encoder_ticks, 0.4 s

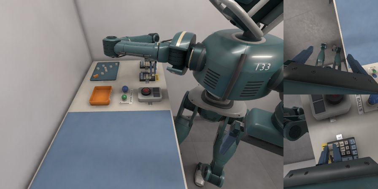R joints 95 71 95 128 80 95 132, -91 -414 62, 30 17 -94, 49 -87 0, 14. L joints 119 26 -92 96 -63 98 -108, 411 68 276, 0 0 -100, 0 -100 0, 110. Torso joints 372. Base. Camera 633 -68 586, -63 -39 -67, -50 87 -3
3131,2853,3124,3508,2953,3128,3547,14,3399,2339,1004,3143,1332,3158,821,110,372,0,0,2048

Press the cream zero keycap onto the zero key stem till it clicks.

3133,2855,3128,3508,2957,3122,3548,12,3399,2339,1004,3143,1332,3158,821,110,372,0,0,2048
